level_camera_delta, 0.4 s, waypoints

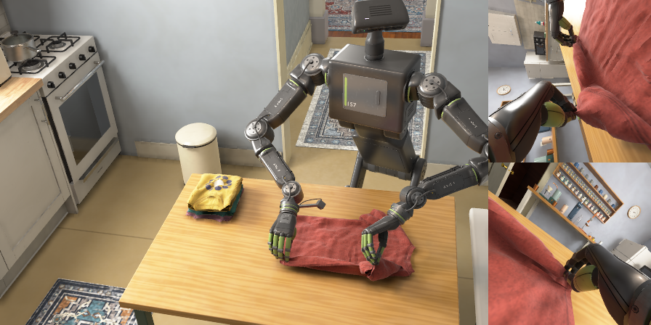R 18 1317 1365, -15 86 -48, -24 -51 -83, 0, tips 18 47 121, 22 59 126, 4 54 124, -12 51 122, -27 54 109. L 278 1249 1255, -14 71 -68, 99 6 -14, 0, tips 12 -40 125, 21 -49 125, 5 -49 126, -13 -47 122, -27 -49 109. Base. Camera 1352, -5 56 82, 100 9 0

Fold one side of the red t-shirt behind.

R499500499501500499500t501516492i497484494m501495498r500500500 L498510488502500500501t507468485i498515493m500510494r500499500l500500500 B500500500
